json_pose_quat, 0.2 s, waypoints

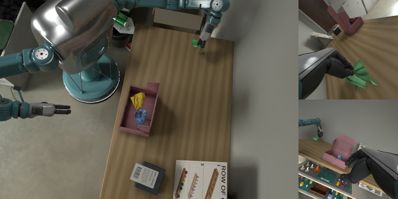R 359 -346 984, 17 50 -85, 82 40 40, 32, tips 15 23 125, 21 70 125, 4 70 126. L 603 394 902, 0 0 -100, -36 93 0, 0, tips 13 -39 125, 21 -49 125, 2 -49 124. Base. Camera 751 -344 1919, -14 28 -95, 76 64 8
{"right": {"position": [0.359, -0.346, 0.984], "rotation": [0.051, -0.478, -0.835, -0.269], "gripper": 0.032, "thumb": [0.015, 0.023, 0.125], "index": [0.021, 0.070, 0.125], "middle": [0.004, 0.070, 0.126]}, "left": {"position": [0.603, 0.394, 0.902], "rotation": [0.000, 0.181, -0.984, 0.000], "gripper": 0.000, "thumb": [0.013, -0.039, 0.125], "index": [0.021, -0.049, 0.125], "middle": [0.002, -0.049, 0.124]}, "base": [0.000, 0.000, 0.000]}

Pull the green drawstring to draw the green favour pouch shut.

{"right": {"position": [0.357, -0.346, 1.001]}, "left": {"position": [0.602, 0.394, 0.921], "thumb": [0.020, -0.077, 0.105], "index": [0.018, -0.024, 0.112], "middle": [0.005, -0.039, 0.118]}}
